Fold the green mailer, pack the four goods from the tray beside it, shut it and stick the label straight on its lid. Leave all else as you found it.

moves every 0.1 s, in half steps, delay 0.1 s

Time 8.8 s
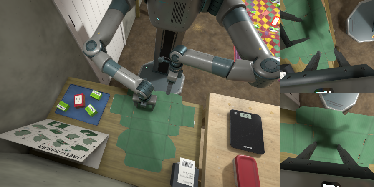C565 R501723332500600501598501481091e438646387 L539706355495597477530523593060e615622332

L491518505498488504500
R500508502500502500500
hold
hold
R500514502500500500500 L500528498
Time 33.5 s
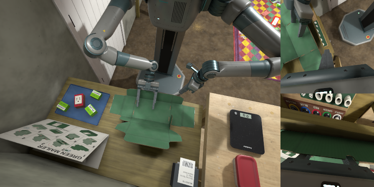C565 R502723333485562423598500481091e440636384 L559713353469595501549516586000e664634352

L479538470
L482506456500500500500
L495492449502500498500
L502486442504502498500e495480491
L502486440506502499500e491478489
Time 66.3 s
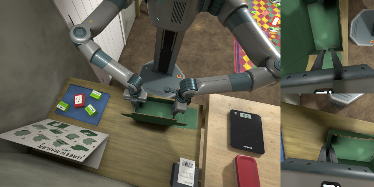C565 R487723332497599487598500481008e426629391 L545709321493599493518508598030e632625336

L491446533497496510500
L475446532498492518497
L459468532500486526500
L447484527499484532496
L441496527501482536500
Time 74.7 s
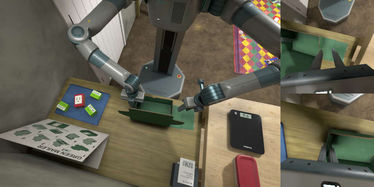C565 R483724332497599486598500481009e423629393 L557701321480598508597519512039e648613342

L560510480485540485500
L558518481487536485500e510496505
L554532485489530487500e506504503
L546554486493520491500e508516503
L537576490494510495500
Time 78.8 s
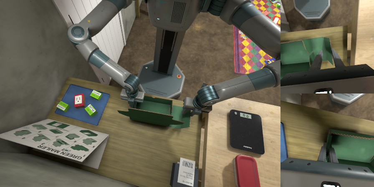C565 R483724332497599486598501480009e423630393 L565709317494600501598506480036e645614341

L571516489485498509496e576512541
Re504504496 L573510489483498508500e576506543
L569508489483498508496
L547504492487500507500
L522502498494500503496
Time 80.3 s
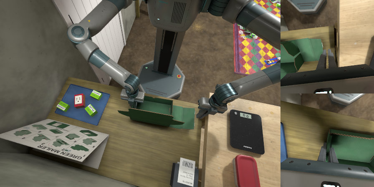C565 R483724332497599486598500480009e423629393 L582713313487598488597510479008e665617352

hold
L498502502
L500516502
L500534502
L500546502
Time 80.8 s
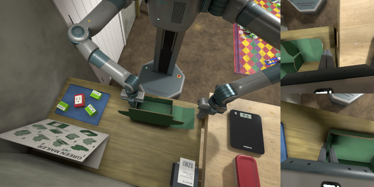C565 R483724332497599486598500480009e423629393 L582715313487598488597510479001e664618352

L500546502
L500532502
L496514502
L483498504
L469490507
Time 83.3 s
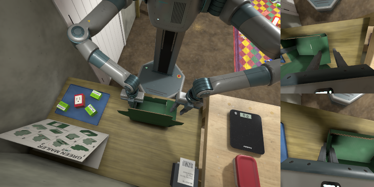C565 R483724332496599486598501480009e423629393 L547704318475596491595523480050e643615340

hold
L479506508502500504504
L461514512501500508500
L446520515501500510500
L449524513
L463530510500500498500
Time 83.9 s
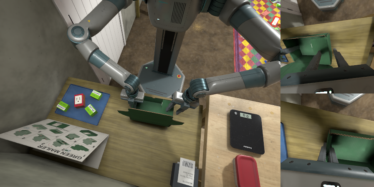C565 R483724332497599486598501480009e423629393 L540706320471595492594527480054e641618339

L477536506499500490496
L492542503496500482500
L502544500494500477496e438504480
L508544501495500473500e431500481
L508546501495500471496
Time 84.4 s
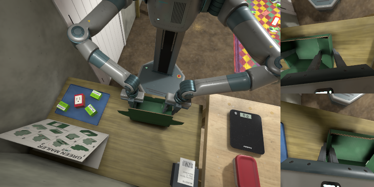C565 R483724332497599486598501480009e423629393 L537715321481598490596517479046e631620335

L512542499495500473500
L516538498494500479496
L514524497497500488500
L510510499499500494496
hold
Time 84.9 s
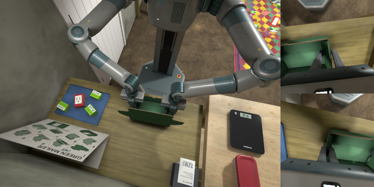C565 R483724332497599486598500480009e423629393 L539723320496599487598501479035e619621333

L504500500498500498496
hold
L502498500500500500496
hold
L502496500500500500496
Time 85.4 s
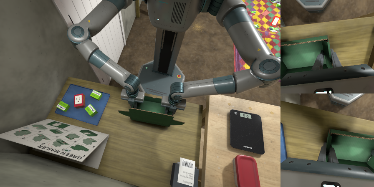C565 R484724332497599486598500480009e424629393 L539723320497599486598500479028e619621333

hold
L500496500500500500495
L502496500
L502496498500500502495
hold
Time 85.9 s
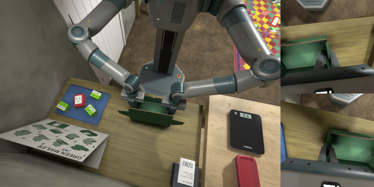C565 R483724332497599486598500480009e423629393 L540723320498599487598499479019e619621333

L502496498500500500495
R500508504500498500525 L504496498
L502496498500500500495
hold
L500498502500500502497
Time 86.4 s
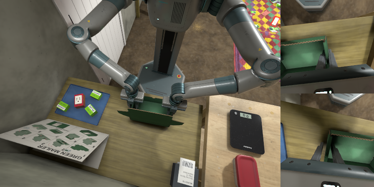C565 R483724332497599486598500481034e423629393 L541723319498599487598499479012e620621333

R502498504
R501468506 L498498504500500500497
R501430508
R501400508500502500500
R503396510
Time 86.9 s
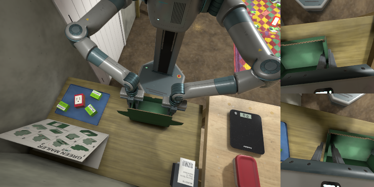C565 R483717333497599486598500481034e422627394 L540723319498599487598499479008e620621333

R509410511502506496500
R513428509503512492497
R519452510505520486500
R523472508506528480500
R527488509508532477500
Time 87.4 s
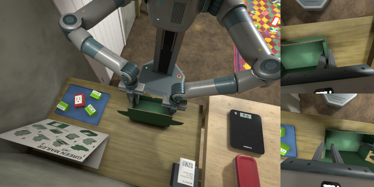C565 R486701335501599488596495472031e420617395 L541723319498599487598499479008e620621333

R531496507508536477496
R533498507508536477500
R533498507506536475500e493522505
R531498507506536475500e489518509
R531498507506536475496
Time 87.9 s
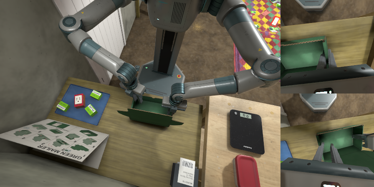C565 R493700336517598491582481447027e418620397 L541723319498599487598499479008e620621333

R532498505508536475500
R534496505508536475500
R534496505508536475500
R532496505506536476496
R532496505506536475500 L500498502
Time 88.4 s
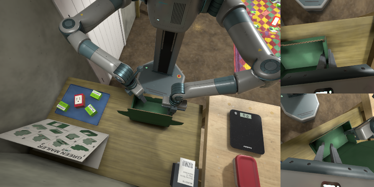C565 R500700336533594490559471425019e415625399 L541723319498599487598499479008e620621333

R532496505506536475500
R532496503508536475500
R532496503508536477496
R530496503508536477500
R532496503506536475500
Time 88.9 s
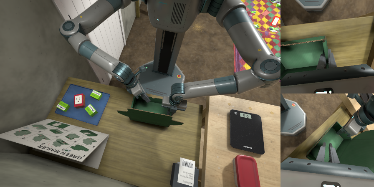C565 R507699337546587484530468410015e412631403 L541723319498599487598499479008e620621333

R532496503506536475500
R530496503506536475496
R530496503508536475500
R530494503508536475500
R530494503506536475500
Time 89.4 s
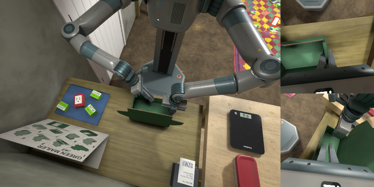C565 R514699337556579474497471404011e410637407 L540723319498599487598499479008e620621333

R530494501506536476497e497530514
R528496501506536476500e499530512
R528494501508536477500
R528496503508536475500
R528496501506536475500
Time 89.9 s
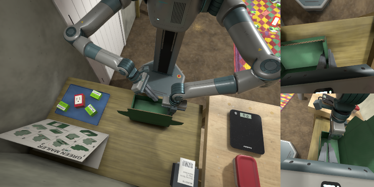C565 R520698336561570462466480408006e409644410 L541723320498599487598499479008e619621333

R528496501506536475500
R528496501506536476497
R530496501508536477500
R534498497506534478500
R547504492506526482500e543568496
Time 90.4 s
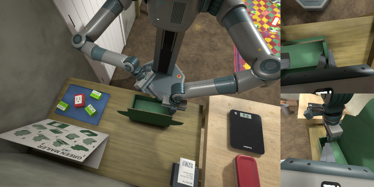C565 R526697336561561449439494421000e412659413 L540723319498599487598499479008e619621333

R564510486503518486500e558560479
R578516479501510492500e572550465
R586520478e578542457
R564514486
hold
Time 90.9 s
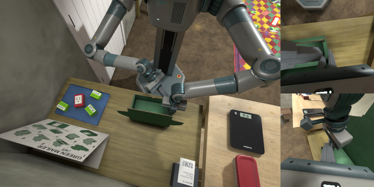C565 R542701332560557444431500428000e425672409 L541723319498599487598499479008e619621333

hold
hold
hold
R500498502
R499504506
R499514512
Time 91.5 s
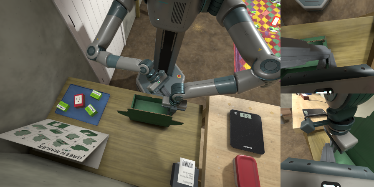C565 R544701332559557443431500428000e428673407 L541723319498599487598499479008e619621333

R499524514500498500500 L500498502
R497526512 L500502502
R495528508 L500504502
R495532506 L500504502
R495542506 L500506502500500500500
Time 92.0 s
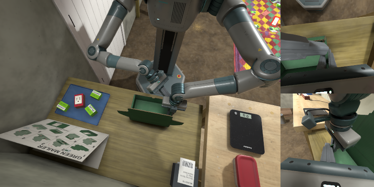C565 R544704333561556443432500427000e428676409 L541724320497599487598500479008e620622333

R493552505 L500510502
R493556505
L500510502
hold
hold
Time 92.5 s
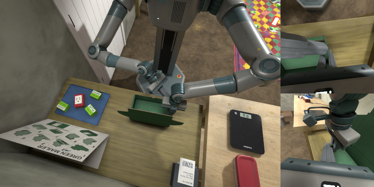C565 R543705333562552442432499427000e427679412 L541724320498599486598499479009e619622333

L500500502
L500494502500500502525
L500492502
hold
hold
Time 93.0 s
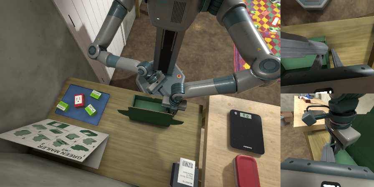C565 R543705333563552442432500427000e427679412 L540724320497599486598500479034e619622333

R496544504511502511500 L500492498
R496520498e506480476 L500466498
R491494493e499464470 L502434498
R462474500e473450485 L506410499
R430458513503498508500e443436509 L514404499
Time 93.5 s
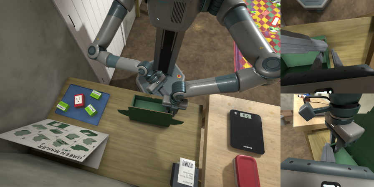C565 R543705333561555443432501427000e427677410 L540719319497599486598500479034e621619333

R411458528499484514500e416404516 L538410498
R404470533498466524500e410374511 L561422496500496500500
R409484523497452532500e426352497 L569440495504482504500
R418490512497442536500 L561456494507466507503
R423494507496438538500e470358479 L544470500509450511500
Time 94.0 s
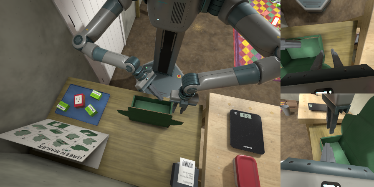C565 R525699337561563453445492417000e411656413 L549700318497599486598501483034e633608337

R421494506496436540500e486382479 L530476505511438513500
R419494508494434540500 L523478508513430515500
R419494510494432542500 L521476510512428517500
R419496510492432541500 L521476510512426517500e544500520
R419498508490432541500 L521478508512426517503e542500520
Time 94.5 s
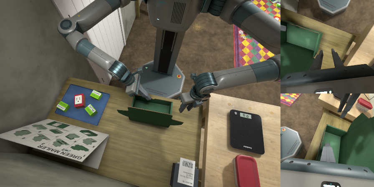C565 R507698338556580479494479402000e407632409 L557694318491599492595511529037e644608341

R419500506486432541500 L520478504512426517500e538498520
R417500504484432541500 L518476500512426517500
R417502502484432543500 L514476479512426517500
R418502500482432542500 L507476452512426517500
R420502496482432540500 L500478418512426517500
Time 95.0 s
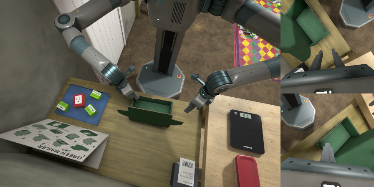C565 R489698339535593495551476417000e409624406 L561689318481598494561517577040e654607346

R420502496482432540500 L494478393512428517500
R418502498482434538500e500468502 L495484409509446513500e479500488
R416500500482438538516 L497490449503470508500
R405498507485450533500 L497494486
R394498518487464527538 L500496500498498500500
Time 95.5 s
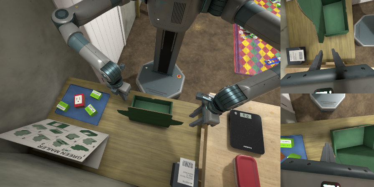C565 R471699338509599493590489457003e409617406 L561686300474596492518513598040e653608345

R378500535490484519500
R363504547495502512524
R354508554497514506500e437502594
R354514558500520502520e440504599
R362526557500522500500
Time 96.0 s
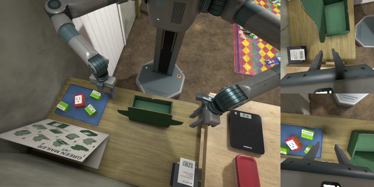C565 R443699345496599487595500468065e397615422 L561685299474596491517513598040e653608345

R372540554500522500500
R408538539500516500500
R450522521
hold
hold
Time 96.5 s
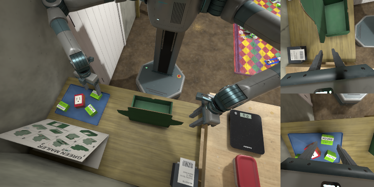C565 R419706355495599487590499456086e388618439 L560685299474596491517514598040e653608345

hold
R502498502
hold
R502510502
R502540502500502500500 L500498502
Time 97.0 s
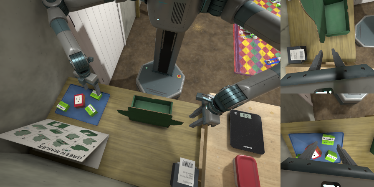C565 R419706355494599487590500456086e388618440 L561685299474596491517514598040e653608345

R504570502
R502578502
R502566502
R502538502
R502514502500500500497e505502488
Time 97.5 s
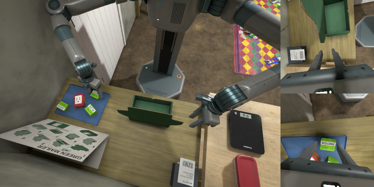C565 R419720355494599488589500455086e389625437 L560685299474596491517514598040e653608345

hold
R500498500500500500497
hold
R500498502500500500497
R502498502
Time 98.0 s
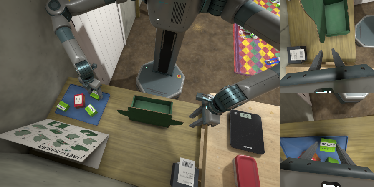C565 R419721355494599488589500455076e389625437 L561685299474596491517514598040e653608345

R502498502500500500497
hold
R502498502500500500497
hold
R500498502500500502497
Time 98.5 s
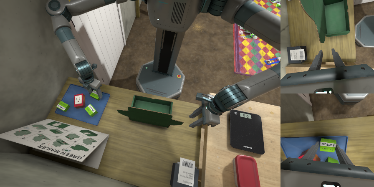C565 R419721355494599488589500455070e389625436 L561685299474596491517514598040e653608345

hold
R500498502500500500497
hold
R502498502500500500497
R502498502
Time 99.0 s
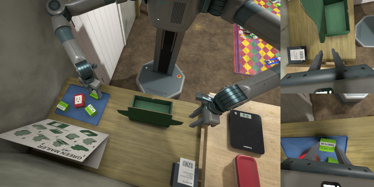C565 R419721355494599488589500455063e389625436 L560685299474596491517514598040e653608345

hold
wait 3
R500490502
R502464502
R506434499
R521412492498498500500
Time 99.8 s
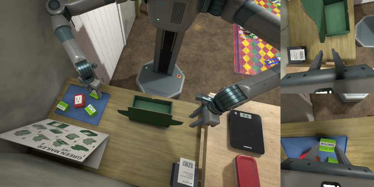C565 R419720355494599488589500455063e389624437 L560685299474596491517514598040e653608345

R540406486500494500500
R571406475500488500500
R598418463500482500500e532462435
R623442454500478500500e549468410
R638468445500476500500e560480397
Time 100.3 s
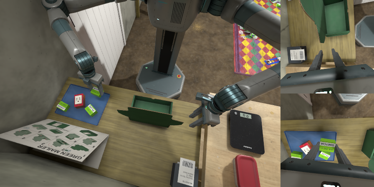C565 R430700351494599487592500461063e392616432 L560685299474596491517514598040e653608345

R646488444500478500500e571494390
R644496442500480500500e579500391
R638502443500484500500e584504396
R630504444500488498500e588508402
R620506445500492498500
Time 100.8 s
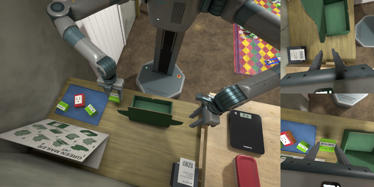C565 R461697338496599487597501476063e407613409 L561686299474596491517514598040e653608345

R614508447
R607510448
R606510446
R604512446
R595510453
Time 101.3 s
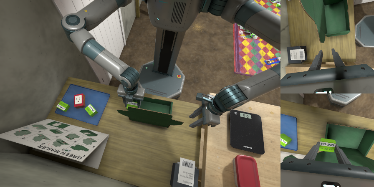C565 R486699325497599488598500480063e427615390 L561685299474596491517514598040e653607345

R561504470
R527500489
hold
hold
R498498504498500500500
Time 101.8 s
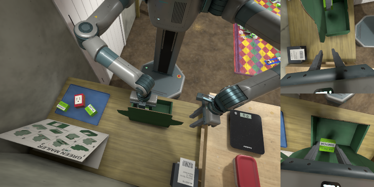C565 R499701318497599487598500480063e438617383 L561685299474596491517514598040e653607345

hold
hold
R498522502
R498548502
R498568502
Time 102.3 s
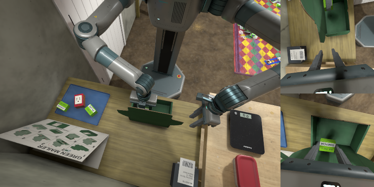C565 R499701318497599486598500480063e438618383 L561685299474596491517514598040e653607345

R498570500
R498566502
R498558502
R498546502
R498534502
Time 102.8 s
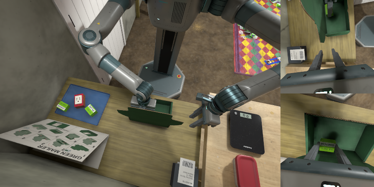C565 R499717318497599487598500480063e440627383 L561685299474596491517514598040e653607345

R498520504
R500508504500502500509
hold
hold
hold
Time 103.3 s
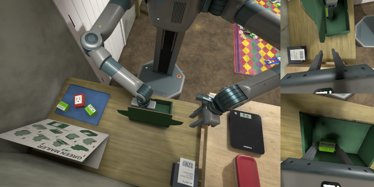C565 R499722318497599487598500479072e441630383 L561685299474596491517514598040e653607345

R498498502
hold
R498494502
R500472502
R500446502
R500426502e492454501
R495420506e492450503
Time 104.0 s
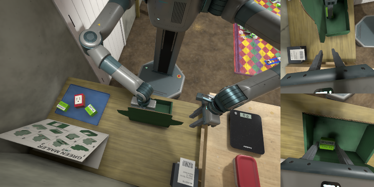C565 R499716318497599487598500479072e440628383 L561685299474596491517514598040e653607345

R476416516
R451418529
R413444550
R385468563
R367486570500504498500
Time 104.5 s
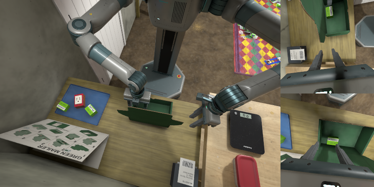C565 R489700323497599486598500479072e431616387 L561685299474596491517514598040e653607345

R361492567500508498505
R358494559502520498500e405494589
R357496551504530498506e420494585
R352498538506546497500
R350498530507556495507
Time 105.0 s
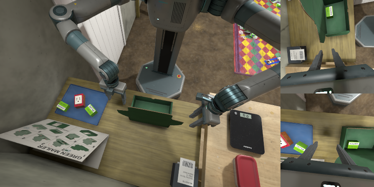C565 R457699336497599487594499466083e408614407 L561685299474596491517514598040e653608345

R347500523507566495500
R347502522507570495507
R349504520507572495500e469504547
R354508518507570495506
R360514517507568495500
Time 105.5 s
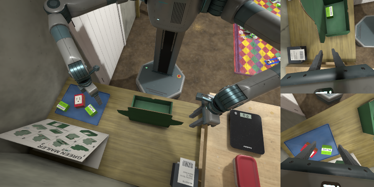C565 R424700341497600494565498424103e396616423 L560685299474596491517514598040e653608345

R368522515506564497506
R374530516504562496500
R384532515504556496500
R421522510502538498500
R461510506
